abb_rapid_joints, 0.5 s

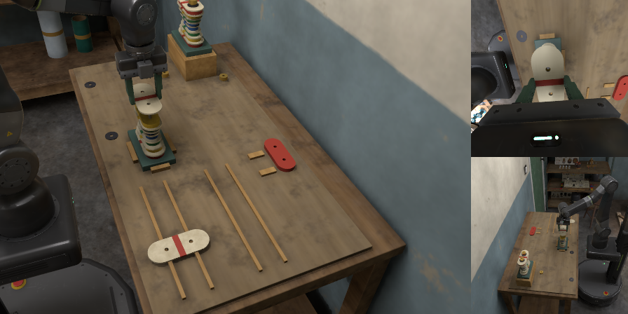R joints -26 10 101 0 69 113, 399 93 186, 0 0 -100, 100 4 0, 56. Torso joints 372. Camera 250 -843 823, 29 69 -67, 93 -36 4
MoveAbsJ [-25.8,10.1,100.7,0.2,69.2,113.3], vmax, fine, tool0;
g_MoveTo 56.2;
Set_torso [372.0];

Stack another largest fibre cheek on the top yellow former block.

MoveAbsJ [-25.9,11.8,102.9,0.2,65.3,113.4], vmax, fine, tool0;
g_MoveTo 44.3;
